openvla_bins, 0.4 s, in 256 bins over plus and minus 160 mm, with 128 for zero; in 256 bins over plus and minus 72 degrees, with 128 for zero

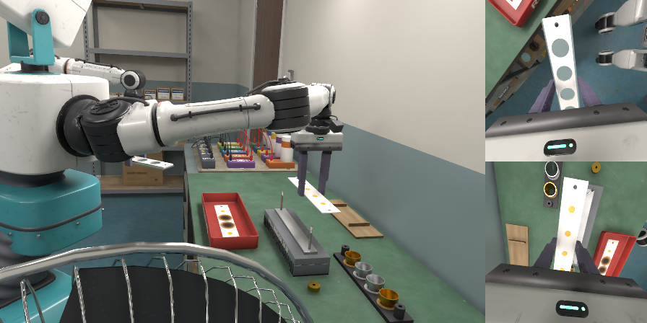R 188 80 990, -4 96 27, -98 1 -19, 47. L -351 -4 1186, -5 97 26, -45 21 -87, 55. Base. Camera 483, 5 -96 -26

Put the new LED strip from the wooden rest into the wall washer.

99 143 117 128 128 128 82 128 128 128 128 128 128 98 128 128 128
